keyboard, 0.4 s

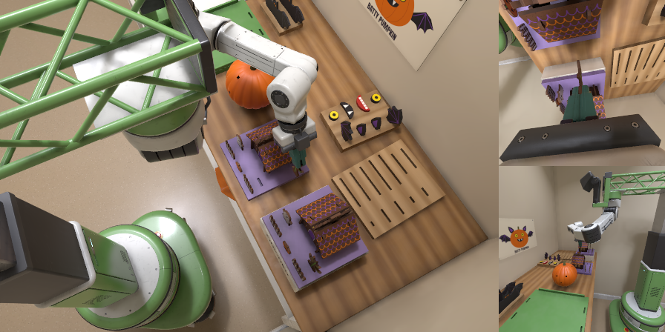R 126 872 362, 20 91 -37, 89 0 46, 4. Base. Camera 1076, 0 93 37, 100 0 0

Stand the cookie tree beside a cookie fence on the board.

> a76 f8 w4 e1 x4
